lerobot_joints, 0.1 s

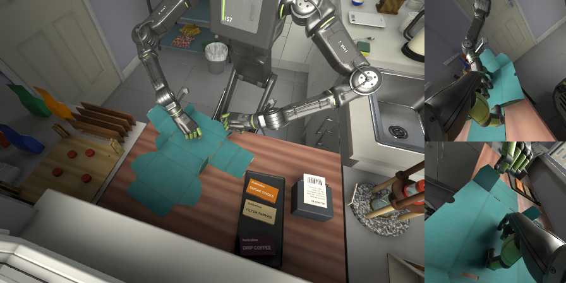R joints 57 29 -90 81 89 -38 -43, 440 -27 -1, 2 1 -100, 10 99 1, 29, tips 16 16 107, 16 77 107, 6 44 74, -10 40 66, -22 39 60. L joints 41 60 -76 108 111 -30 -68, 355 130 65, 6 -30 -95, -16 94 -31, 26, tips 16 -20 105, 16 -77 107, 6 -44 74, -10 -40 66, -21 -39 60. Torso joints 459. Base. Camera 851 351 770, -47 -30 -83, -53 85 -1
{"right_j1.pos": 56.9, "right_j2.pos": 28.8, "right_j3.pos": -90.2, "right_j4.pos": 81.0, "right_j5.pos": 88.6, "right_j6.pos": -38.5, "right_j7.pos": -43.3, "right_grip.pos": 31, "right_thumb_x.pos": 15.7, "right_thumb_y.pos": 16.0, "right_thumb_z.pos": 106.8, "right_index_x.pos": 16.0, "right_index_y.pos": 77.4, "right_index_z.pos": 107.3, "right_middle_x.pos": 6.1, "right_middle_y.pos": 43.5, "right_middle_z.pos": 74.5, "right_ring_x.pos": -10.0, "right_ring_y.pos": 40.2, "right_ring_z.pos": 66.2, "right_little_x.pos": -21.7, "right_little_y.pos": 38.9, "right_little_z.pos": 59.7, "left_j1.pos": 40.8, "left_j2.pos": 60.4, "left_j3.pos": -76.1, "left_j4.pos": 107.8, "left_j5.pos": 111.5, "left_j6.pos": -30.0, "left_j7.pos": -68.5, "left_grip.pos": 27, "left_thumb_x.pos": 16.3, "left_thumb_y.pos": -19.7, "left_thumb_z.pos": 105.4, "left_index_x.pos": 16.0, "left_index_y.pos": -77.3, "left_index_z.pos": 107.4, "left_middle_x.pos": 6.0, "left_middle_y.pos": -43.5, "left_middle_z.pos": 74.2, "left_ring_x.pos": -10.2, "left_ring_y.pos": -40.5, "left_ring_z.pos": 65.8, "left_little_x.pos": -21.1, "left_little_y.pos": -39.2, "left_little_z.pos": 59.5, "t1.pos": 458.7, "forward.pos": 0.0, "left.pos": 0.0, "turn_left.pos": 0.0}

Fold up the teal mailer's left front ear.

{"right_j1.pos": 55.2, "right_j2.pos": 28.3, "right_j3.pos": -89.6, "right_j4.pos": 78.7, "right_j5.pos": 90.9, "right_j6.pos": -38.0, "right_j7.pos": -47.2, "right_grip.pos": 32, "right_thumb_x.pos": 13.7, "right_thumb_y.pos": 14.0, "right_thumb_z.pos": 107.8, "right_index_x.pos": 15.8, "right_index_y.pos": 77.6, "right_index_z.pos": 108.1, "right_middle_x.pos": 6.1, "right_middle_y.pos": 43.5, "right_middle_z.pos": 74.5, "right_ring_x.pos": -10.0, "right_ring_y.pos": 40.2, "right_ring_z.pos": 67.0, "right_little_x.pos": -21.4, "right_little_y.pos": 39.6, "right_little_z.pos": 59.3, "left_j1.pos": 40.6, "left_j2.pos": 57.1, "left_j3.pos": -76.1, "left_j4.pos": 107.6, "left_j5.pos": 111.5, "left_j6.pos": -28.0, "left_j7.pos": -67.5, "left_grip.pos": 27, "left_thumb_x.pos": 15.3, "left_thumb_y.pos": -18.7, "left_thumb_z.pos": 105.4, "left_index_x.pos": 15.8, "left_index_y.pos": -77.5, "left_index_z.pos": 107.6, "left_middle_x.pos": 5.5, "left_middle_y.pos": -43.5, "left_middle_z.pos": 74.0, "left_ring_x.pos": -10.2, "left_ring_y.pos": -40.5, "left_ring_z.pos": 66.6, "left_little_x.pos": -20.7, "left_little_y.pos": -39.3, "left_little_z.pos": 59.6, "t1.pos": 457.7, "forward.pos": 0.0, "left.pos": 0.0, "turn_left.pos": 0.0}
